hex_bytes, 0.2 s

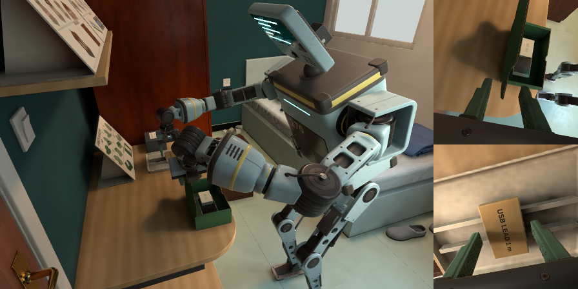R -262 709 1195, 0 100 1, -96 0 -29, 71. L -99 501 680, -11 87 48, 96 -3 28, 40. Base. Camera 1517, -1 49 87, 100 3 0

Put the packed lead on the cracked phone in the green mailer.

7FF80689D8008008005AA800800800800800800A36800800800
